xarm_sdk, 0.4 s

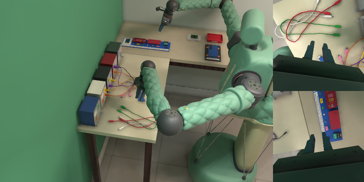R 617 -492 201, 34 -1 -94, -2 -100 0, 23. L 672 183 113, 19 27 -94, 81 -58 0, 26. Base. Camera 493 1458 1366, 11 -72 -68, -99 -16 1
right.set_servo_cartesian([617.1, -492.5, 201.1, -179.9, -20.0, -1.4])
right.set_gripper_position(177)
left.set_servo_cartesian([671.8, 182.9, 112.9, -180.0, -19.2, 54.4])
left.set_gripper_position(199)
base.move(0.0, 0.0, 0.0)

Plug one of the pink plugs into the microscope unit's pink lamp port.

right.set_servo_cartesian([616.6, -492.4, 201.3, -180.0, -20.1, -1.3])
left.set_servo_cartesian([721.0, 101.1, 76.0, -180.1, -16.7, 78.5])
base.move(0.1, 0.0, 0.0)
